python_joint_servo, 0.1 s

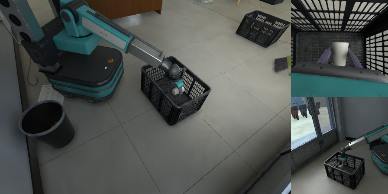R joints 6 69 202 19 -54 -52, 806 -10 145, 31 23 -92, 60 -80 0, 60. Torso joints 126. Camera 676 -866 1032, -10 62 -78, 97 22 5
arm.servo_j([0.107, 1.211, 0.202, 0.335, -0.937, -0.916])
arm.gripper.move(0.060)
torso.move(0.126)

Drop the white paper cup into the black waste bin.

arm.servo_j([0.110, 1.214, 0.200, 0.335, -0.941, -0.917])
arm.gripper.move(0.057)
